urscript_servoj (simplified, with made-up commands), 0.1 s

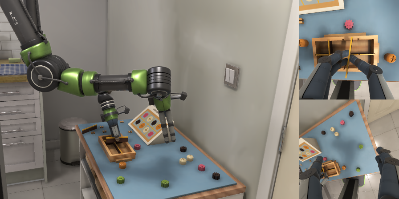R joints 12 19 78 56 -93 79, 629 -205 249, 25 23 -94, 0 -97 -24, 126, tips 0 -75 146, 12 74 147, -12 74 147. L joints -25 -5 83 26 -51 106, 455 44 81, 25 15 -96, 17 -98 -11, 0, tips 0 7 144, 12 -6 146, -12 -7 146. Torso joints 842. Base. Camera 441 -1228 683, 11 94 -31, 99 -10 5
right: servoj([0.2091, 0.3291, 1.3555, 0.9703, -1.6157, 1.3763])
right: rq_move(0)
right: set_thumb([0.000, -0.075, 0.146])
right: set_index([0.012, 0.074, 0.147])
right: set_middle([-0.012, 0.074, 0.147])
left: servoj([-0.4312, -0.0788, 1.4528, 0.4575, -0.8822, 1.8573])
left: rq_move(255)
left: set_thumb([0.000, 0.007, 0.144])
left: set_index([0.012, -0.006, 0.146])
left: set_middle([-0.012, -0.007, 0.146])
set_torso([0.842])
set_base([0.000, 0.000, 0.0000])

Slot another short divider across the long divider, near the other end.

left: servoj([-0.5151, -0.0482, 1.4145, 0.2836, -0.7979, 2.1259])
left: set_thumb([0.000, -0.017, 0.130])
left: set_index([0.012, 0.016, 0.134])
left: set_middle([-0.012, 0.014, 0.135])
set_base([0.000, 0.000, 0.0001])
